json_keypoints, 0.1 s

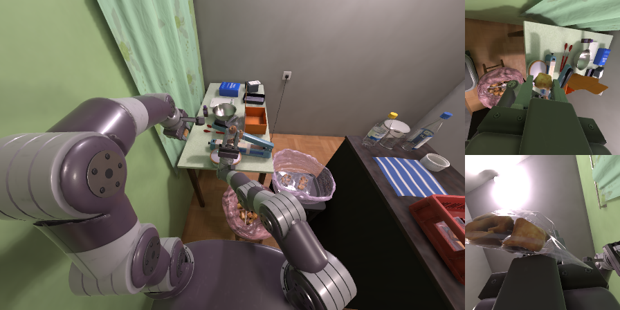R 561 56 1048, 37 -16 91, -10 97 22, 39. L 481 241 1098, 54 7 -84, 84 -14 53, 38. Base. Head 5 48. Camera 21 8 1500, 67 6 -74, 9 -100 0
{"right": {"points": [516.5, 75.4, 938.2, 564.1, 27.0, 1041.4, 558.1, 84.3, 1054.2]}, "left": {"points": [416.9, 232.9, 1199.4, 505.6, 236.8, 1113.7, 457.1, 244.8, 1083.3]}, "base": [0.0, 0.0, 0.000], "head": [0.087, 0.838]}

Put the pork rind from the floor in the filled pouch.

{"right": {"points": [516.5, 75.4, 938.0, 564.1, 27.7, 1041.4, 558.2, 83.8, 1053.9]}, "left": {"points": [427.7, 215.9, 1237.1, 517.5, 215.6, 1152.8, 471.1, 221.1, 1121.9]}}
